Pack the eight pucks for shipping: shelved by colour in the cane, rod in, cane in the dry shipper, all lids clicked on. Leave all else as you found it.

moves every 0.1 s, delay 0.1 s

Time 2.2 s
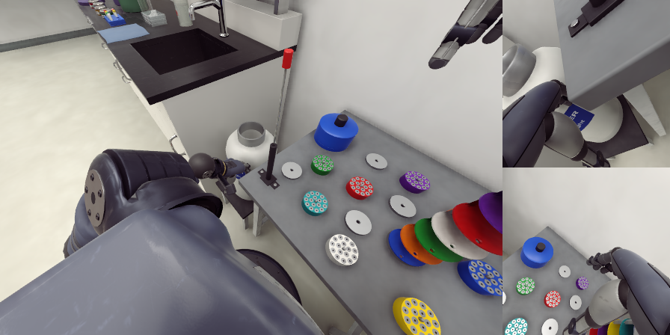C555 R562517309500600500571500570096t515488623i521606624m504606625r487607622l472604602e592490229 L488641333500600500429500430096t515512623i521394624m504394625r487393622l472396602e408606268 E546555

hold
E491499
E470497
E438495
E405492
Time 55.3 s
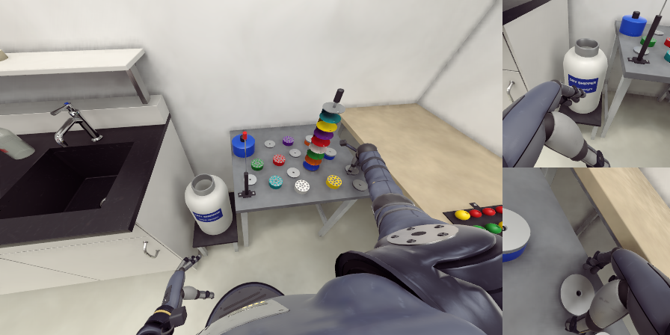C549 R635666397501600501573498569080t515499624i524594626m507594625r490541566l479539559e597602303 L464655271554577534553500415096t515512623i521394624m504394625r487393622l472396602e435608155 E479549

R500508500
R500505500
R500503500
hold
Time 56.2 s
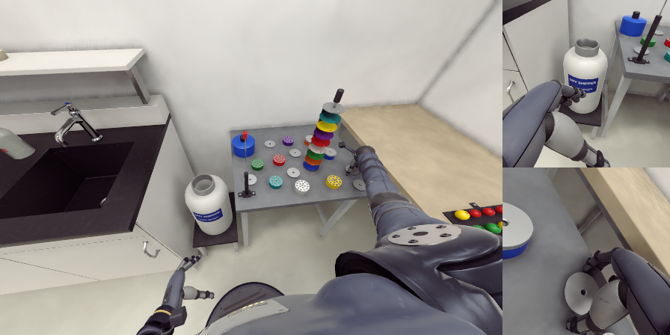C549 R635668398501600502573498569071t515502624i524588625m507587625r490541566l479539559e595602305 L464655271554577534553500415096t515512623i521394624m504394625r487393622l472396602e435608156 E479549

Rt500513500i500488500m500501500
Rt500501500i500494500
Rt501509500i499498500m500497499
Rt501517500i498494500m499491499r500500497l501501498
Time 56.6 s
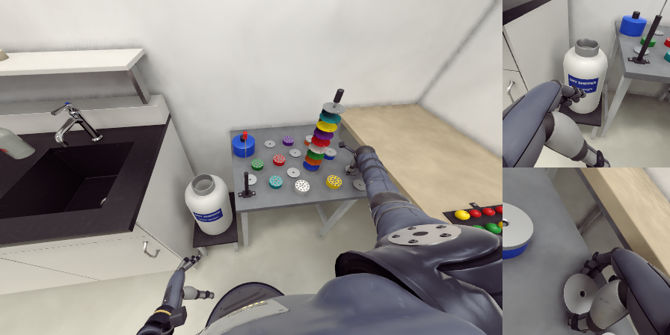C549 R635668398501600502573498569064t514505624i525581625m507585625r490541566l479539559e595602304 L464655271554577534553500415096t515512623i521394624m504394625r487393622l472396602e435608156 E479549

Rt502525498i498491499m499488498
R501499499i499490499m500491499r500500497l501500497
R501494499i499489499m500491499r500500497l500500497
R500484500500500499500m500490498
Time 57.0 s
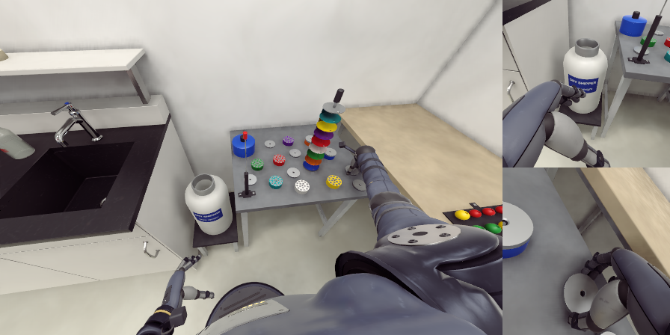C549 R635668397501600501573499569060t515507624i524582625m506582625r490541563l479539557e595602304 L464655271554577534553500415096t515512623i521394624m504394625r487393622l472396602e435608155 E479549

R499476499r500500497l500500498
R494476493r500500497l500501498
R487481487
R479489479500500501500t501523498r500501497l500501498
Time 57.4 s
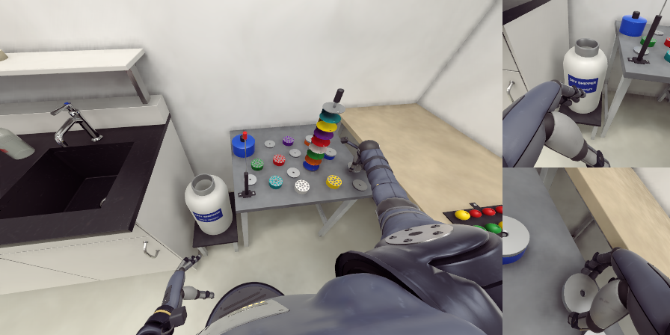C549 R633659395502600502573498569060t515507624i524582625m506582625r490541559l479540554e599603300 L464655271554577534553500415096t515512623i521394624m504394625r487393622l472396602e435608155 E479549

R472495472
R465499468500500501500e506516463
R461500469501499501500t500522498r500501499l500501499e502515466
R457500473e497514473
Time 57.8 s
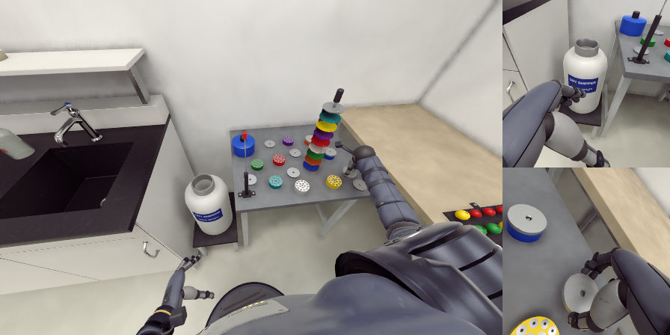C549 R621657383501600502573498569060t515507624i524582625m506582625r490541557l478541552e602609286 L464655271554577534553500415096t515512623i521394624m504394625r487393622l472396602e435608155 E479549

R455499478e492513480
R452498483e488513489
R450498487499500500500e484513495
R449497490e482512501
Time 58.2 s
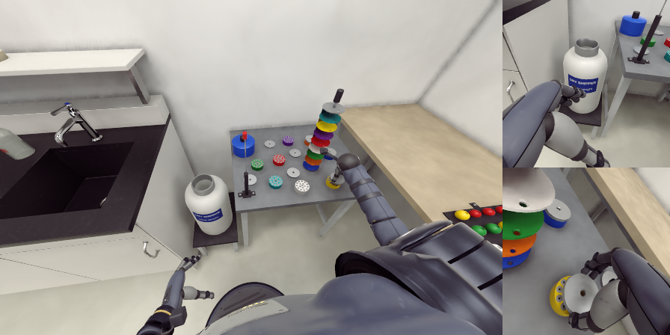C549 R601657374501600503572498569060t514507624i524581625m506582625r490542556l478542551e600615276 L464655271554577534553500415096t515512623i521394624m504394625r487393622l472396602e435608155 E479549

R448496492499500500500e480511504
R447495493e478511506
R448495493499500500500e477511507
R453496493e478510507
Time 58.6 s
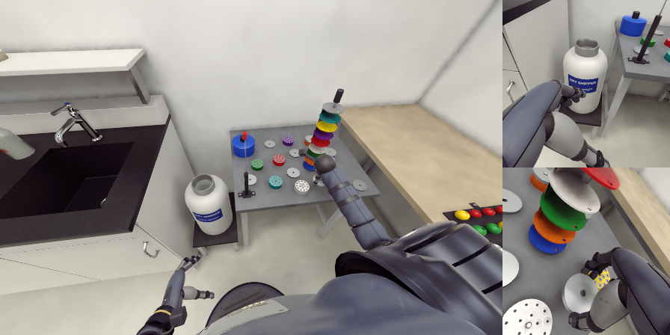C549 R579655370501600502572498569060t514507624i524581625m506582625r490542556l478542551e591621276 L464655271554577534553500415096t515512623i521394624m504394625r487393622l472396602e435608155 E479549

R459497493499500500500e479508507
R470497495e484505505
R482498498
R492499499
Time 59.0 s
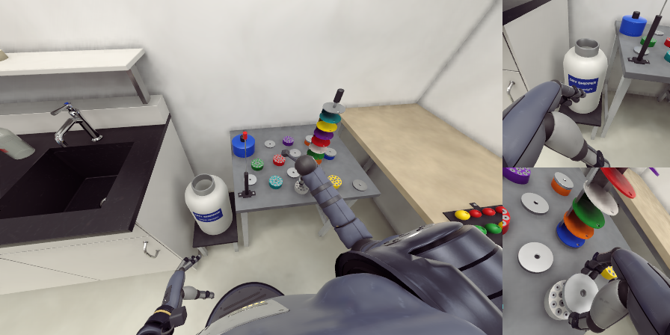C549 R563654367501600501572498569060t514507624i524581625m506582625r490542556l478542551e583624279 L464655271554577534553500415096t515512623i521394624m504394625r487393622l472396602e435608155 E479549

hold
R500500500
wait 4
R501500499
hold
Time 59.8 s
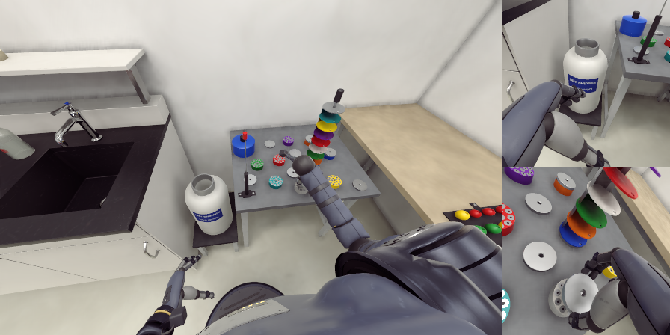C549 R562654367501600501572498569060t514507624i524581625m506582625r490542556l478542551e581624279 L464655271554577534553500415096t515512623i521394624m504394625r487393622l472396602e435608155 E479549

hold
hold
R499503501t501519499i499490499m501491499r499501499l500500499
R499507502t501517499i499492499m501492499
R500510502501500501500t500515499m501493499
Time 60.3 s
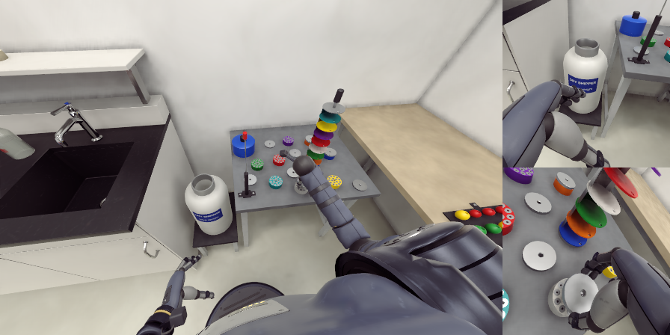C549 R562654367501600501572498569060t514507624i524581625m506582625r490542556l478542551e581624279 L464655271554577534553500415096t515512623i521394624m504394625r487393622l472396602e435608155 E479549

R500512501t500514500
R500512500i499493500m500494499
R500510500t501519499i499491499m500491498r500500501l501500501
R500510500t503537494i498482498m499483496r500499502l501500502
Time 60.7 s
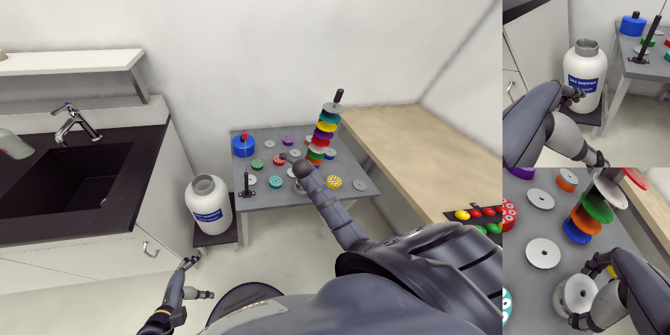C549 R562659367500600502572498569061t514506624i524581625m507582625r490543556l478542551e581625278 L464655271554577534553500415096t515512623i521394624m504394625r487393622l472396602e435608155 E479549

R500510500t506555483i497472494m499474492
R500511500t506558480i497471493m499472491r500501500l501500500
R500513499i497470493r500501499l500500499
R500515499t507557480m500472491
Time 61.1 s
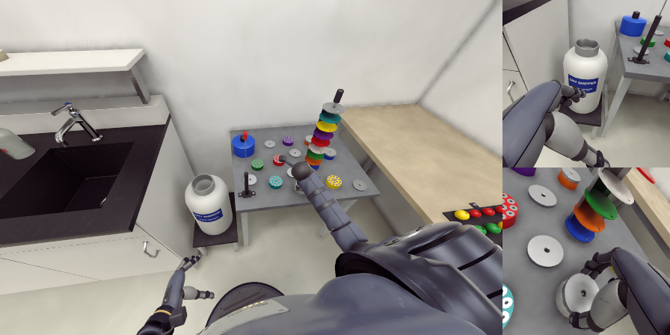C549 R562662368500600503572498569059t513508624i524581625m506582625r490542557l478542552e580625278 L464655271554577534553500415096t515512623i521394624m504394625r487393622l472396602e435608156 E479549

R501516499r500500499
R501516499
hold
Rt507555481i498472493m500473492
